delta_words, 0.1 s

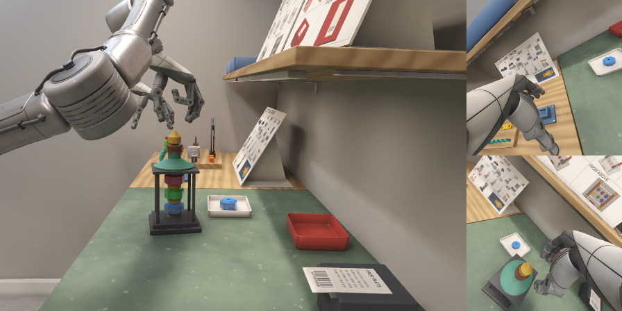R -135 79 934, -1 100 -1, 93 1 38, 49, tips 13 19 134, 25 85 136, 6 84 135, -11 43 71. L -268 146 1324, 0 100 0, -92 0 -39, 104, tips 9 10 133, 25 -112 135, 6 -113 135, -11 -113 131. Base. Camera 360, 1 18 98, 100 -3 0

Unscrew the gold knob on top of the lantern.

R left 3 down 4 away 19 tipaway 0 close 12t501514497i500492499m500493498r500500499 L right 0 B500500500
